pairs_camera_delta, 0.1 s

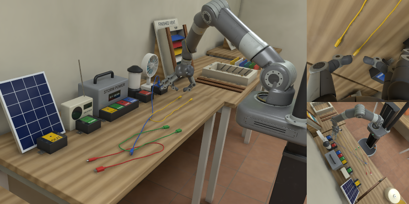R 165 -70 1811, -14 89 43, -99 -9 -13, 28, tips 0 -27 158, 30 123 158, 0 25 160, -30 124 157. Base. Camera 646, 9 -92 -37

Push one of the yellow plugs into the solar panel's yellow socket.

position x=-7 y=+8 z=-3 rotation rx=+0.0 ry=+0.0 rz=+0.1 grip=+4 thumb thumb_x=+0 thumb_y=-4 thumb_z=+0 index index_x=+0 index_y=+2 index_z=-1 middle middle_x=+0 middle_y=+4 middle_z=+0 ring ring_x=+0 ring_y=+0 ring_z=+0 | base forward=+0 left=+0 turn_left=+0.0
